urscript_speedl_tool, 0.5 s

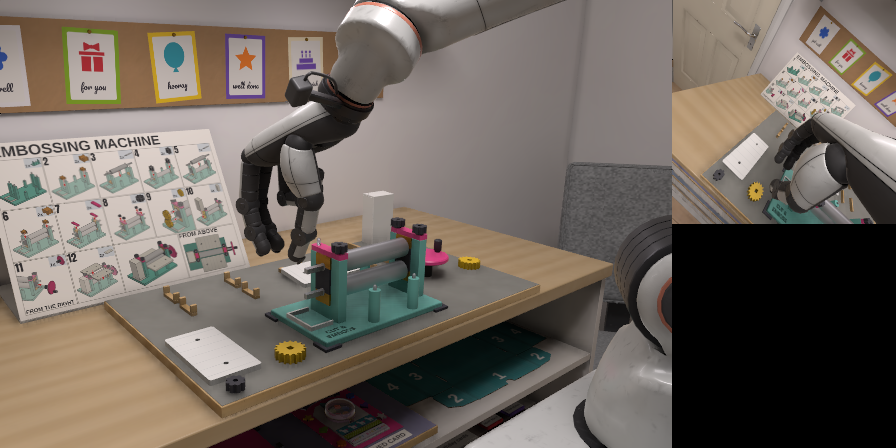R -64 231 736, 0 100 3, -75 -2 66, 27, tips 21 42 176, 33 90 178, 9 90 178, -14 57 94, -30 56 85. Base. Camera 415, 0 27 96, 100 -2 0

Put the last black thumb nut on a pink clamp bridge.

speedl(in_tool([0.090, -0.009, 0.016, 0.00, 0.02, -0.78]), a=5)
rq_move(205)
set_thumb([0.000, 0.000, 0.000])
set_index([0.000, 0.000, 0.000])
set_middle([0.000, 0.000, 0.000])
set_ring([0.000, 0.000, 0.000])
set_little([0.000, 0.000, 0.000])
set_base([0.000, 0.000, 0.000])
